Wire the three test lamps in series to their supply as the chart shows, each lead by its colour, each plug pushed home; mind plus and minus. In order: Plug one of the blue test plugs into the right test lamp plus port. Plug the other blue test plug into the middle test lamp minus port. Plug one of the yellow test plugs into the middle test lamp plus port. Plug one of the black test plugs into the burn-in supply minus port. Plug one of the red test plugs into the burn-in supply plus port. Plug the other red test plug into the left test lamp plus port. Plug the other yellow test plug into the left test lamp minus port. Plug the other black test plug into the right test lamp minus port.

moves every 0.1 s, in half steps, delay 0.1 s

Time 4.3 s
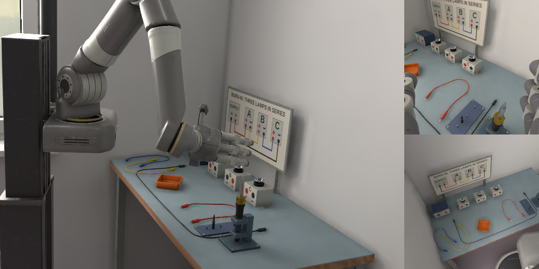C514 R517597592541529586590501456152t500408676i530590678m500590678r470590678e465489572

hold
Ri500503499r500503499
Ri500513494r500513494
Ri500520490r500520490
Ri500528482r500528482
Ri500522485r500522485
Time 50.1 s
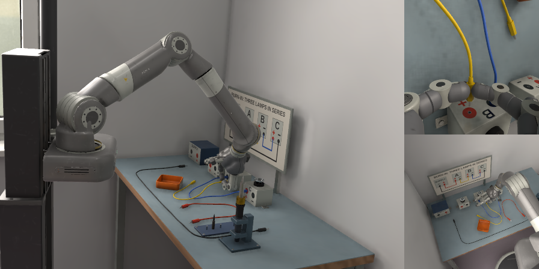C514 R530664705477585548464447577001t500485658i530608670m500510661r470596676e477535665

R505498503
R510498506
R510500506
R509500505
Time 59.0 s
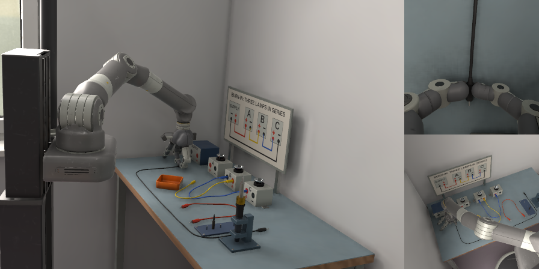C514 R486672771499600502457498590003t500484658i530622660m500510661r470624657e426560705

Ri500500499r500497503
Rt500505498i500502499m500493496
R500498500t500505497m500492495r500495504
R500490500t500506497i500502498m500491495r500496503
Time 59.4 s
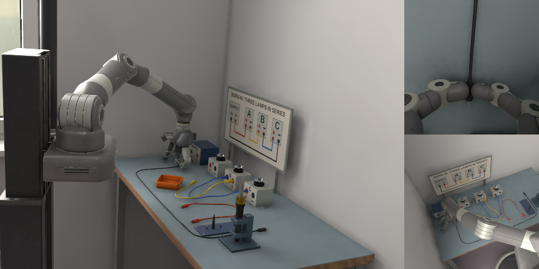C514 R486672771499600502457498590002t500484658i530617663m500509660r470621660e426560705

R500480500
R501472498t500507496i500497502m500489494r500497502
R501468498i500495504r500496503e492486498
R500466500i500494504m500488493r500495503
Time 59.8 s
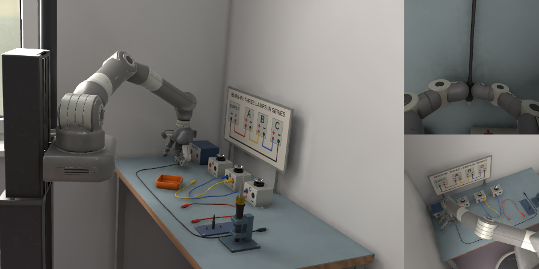C514 R486667771499600502457498590002t500484658i530617663m500509660r470616664e425557704

R497468501
R498480499t500508496i500497502m500487492r500497502
Rt500509495i500498502m500486491r500498501
R500500500
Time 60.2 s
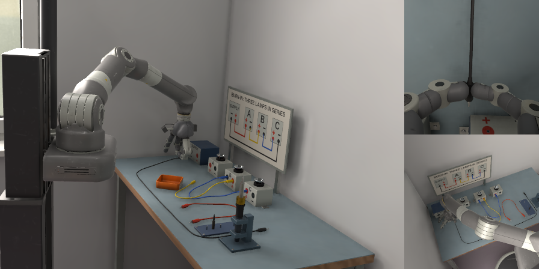C514 R486662771499600502457498590002t500484658i530612667m500509660r470612667e424554703

Ri500497502m500484490r500498502
Rt500510494i500499500r500498502
Rm500483489
Rt500511494i500498501m500482489r500497502
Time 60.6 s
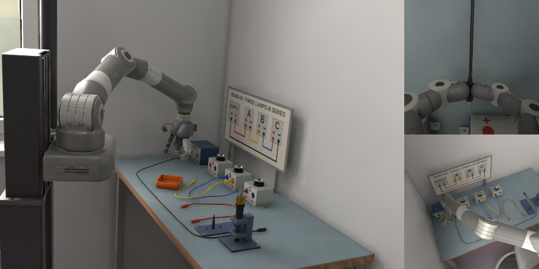C514 R486662771499600502457498590002t500484658i530609669m500509660r470609669e424554703

hold
R502492501502500501500t500512493i500496502m500481487r500498501
R507476508508500502500
R515466518517500507500i500497502m500480486r500498501
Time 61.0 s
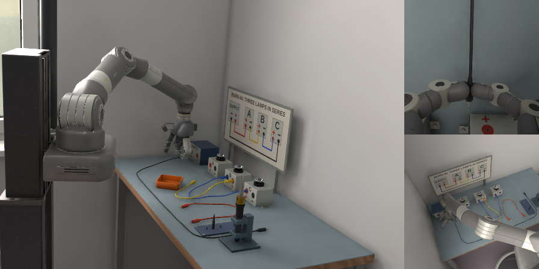C514 R486660772498600504457495590001t500485658i530606670m500509661r470607670e425552702

R523466532526500510500t500513492m500479485r500497501
R527472545532500513500i500498502m500478485
R520478550533500514500t500514491i500497501m500478484r500497501
R505486551533500514500e536494488
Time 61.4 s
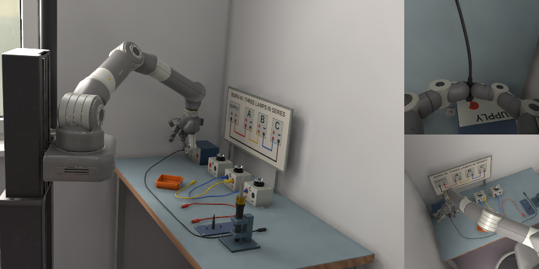C514 R491653782489596526458472587001t500485658i530604672m500509661r470603672e435548699

R490498550533500514500t500515491i500497501m500477483r500498501
R477510544533500514500m500476482r500498501
R464520535534500517500
R459528527534500517500t500516490i500498501m500475481r500498502
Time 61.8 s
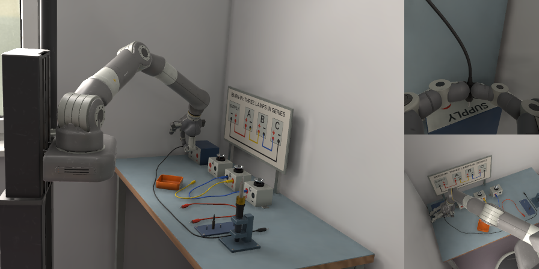C514 R486655792478585548463447577001t500485658i530601673m500509661r470601673e441547697

R465540529533500519500
R484544528528500516500t500516489i500497502m500473479r500497502
R517534526517500510500
R530518520509500505500t500517488i500497502m500472478r500497501e528546504
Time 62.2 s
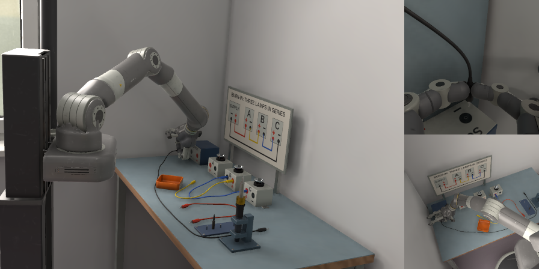C514 R482662798471572562469431565001t500485658i530599674m500509661r470599674e449551695

R520508509
Rt500518488i500497501m500471477r500497501
hold
hold
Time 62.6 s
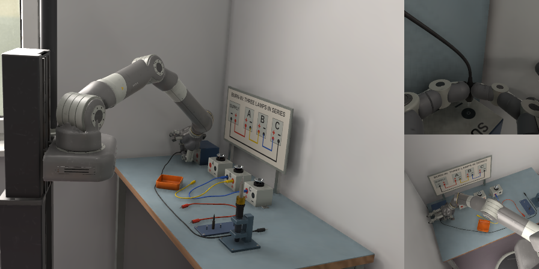C514 R486663800469570564470429564001t500485658i530596676m500509661r470596675e453557696

hold
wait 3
R505498503
R510498506
R511500504
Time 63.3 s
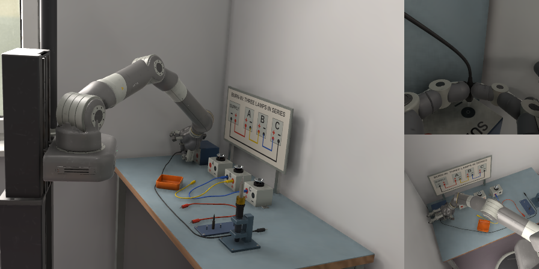C514 R487663800470570564470429564001t500485658i530595676m500509661r470595676e453558696

R510500503
R510500503
R509498505
R509498505
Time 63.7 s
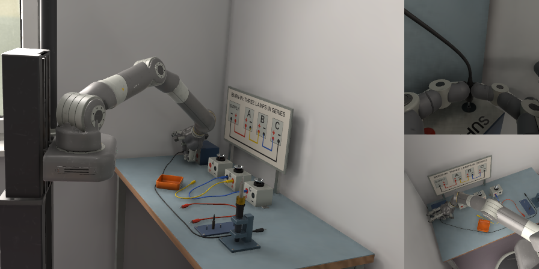C514 R489663802469570564470429564001t500485658i530595676m500509661r470595676e454560696

R510500503
R513498505
R516498504
R515498502
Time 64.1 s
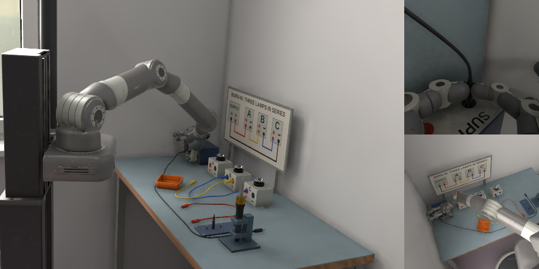C514 R491663802469570564470429564001t500485658i530595676m500509661r470595676e456563696

R520496502
R522496501
R525496500
hold
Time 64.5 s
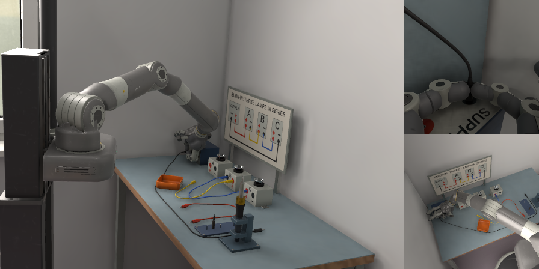C514 R492663803469570564470429564001t500485658i530595676m500509661r470595676e457564696

R522496498i500499501m500472478r500499501
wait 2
R511496497
R499498497
R499498497
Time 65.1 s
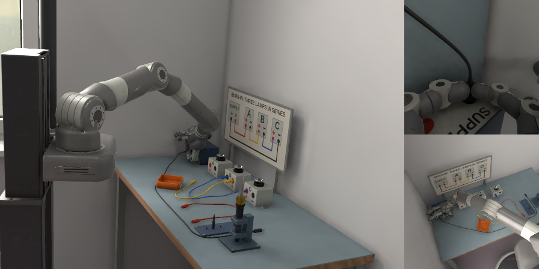C514 R492663803469570564470429564001t500485659i530594677m500509661r470595677e457564696

R499498497
hold
R499498497
Rt500514491m500477484
R501498498t500505497m500492495
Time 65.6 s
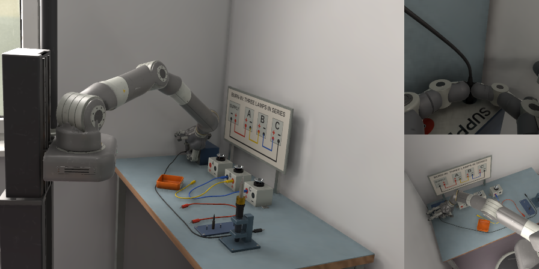C514 R492663803470570564470429564001t500485658i530594677m500509661r470594677e456563696

Rt500499500m500501500
Rt500498500m500502500
Rt500496500m500504500
R503500499t500495500m500505500
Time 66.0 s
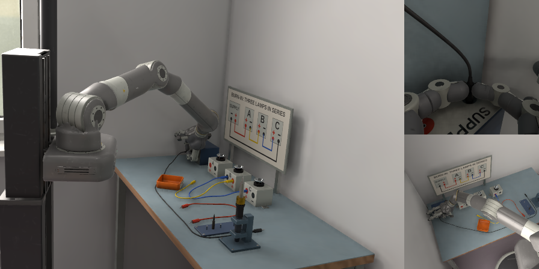C514 R492663803470570564470429564004t500484659i530594677m500511661r470594677e456563696

Rt500488500i500515492m500512500r500515492
Rt500492499i500520488m500510499r500522487
Rt500496499i500521487m500507499r500523486
Ri500516489r500516489
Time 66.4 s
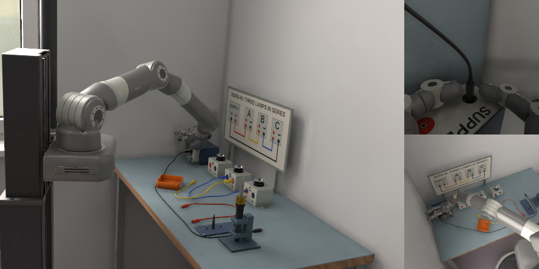C514 R492663803470570564470429564024t500475658i530611667m500521660r470613666e456563696

Ri500511492r500510492
Ri500508494r500506495
Ri500505496
R498496499r500504496
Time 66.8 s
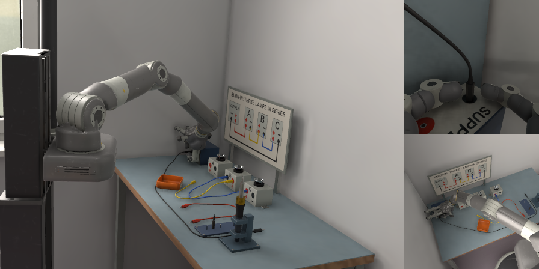C514 R492663803470570564470429564024t500475657i530623659m500522660r470622660e456563696

R491476492i500501499r500502498
R482454483498502499500r500502498e477444496
R478442467496512500500r500503497e458414490
R476442449493522501500e447394479
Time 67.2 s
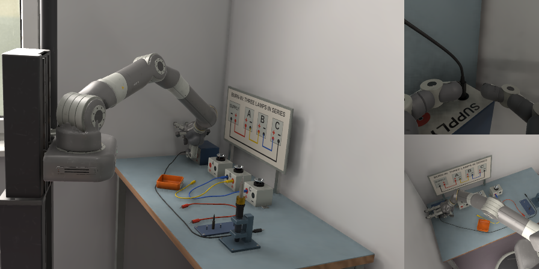C514 R489655799472571565473430566024t500475658i530623659m500522660r470622659e451551694

R485458434492530502500i500502498e449400473
R495478424492534502500r500504496
R499494421491534504500
R500500424490534506500i500503497
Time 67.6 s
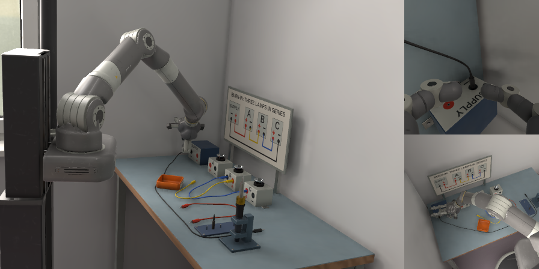C514 R487649783487574566492433574024t500475658i530623659m500522660r470622659e442531688

R502504428492534507500
R506504430494534506500e472462480
R505504431494534506500
R503504435495534509500
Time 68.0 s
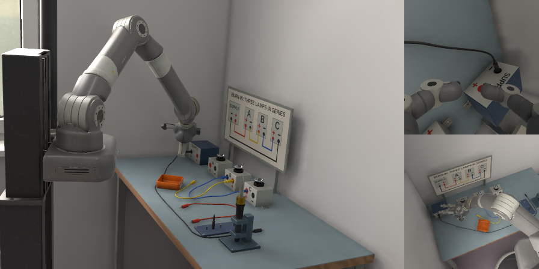C514 R488649768499577564513436576024t500475658i530623659m500522660r470622659e438524684

R503504435497534510500
R504504436497534510500
R503504437497534510500
R502504439496532511500
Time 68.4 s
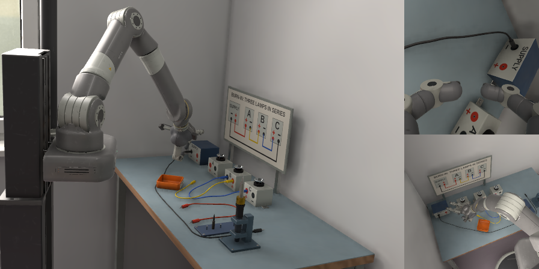C514 R489650754510578561538440571024t500475658i530622659m500522660r470622659e434517679

R505502438498532512500
R505502438498534512500
R503504442498534512500
R503502442498532512500
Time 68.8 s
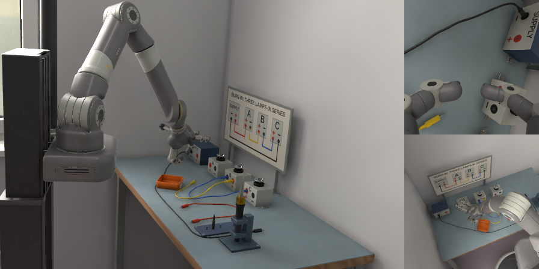C514 R491651738519581556563446556024t500475658i530622659m500522660r470622659e431512674

R505502443499532513500
R506502441498532515500
R505502443497532514500
R504502445497532514500
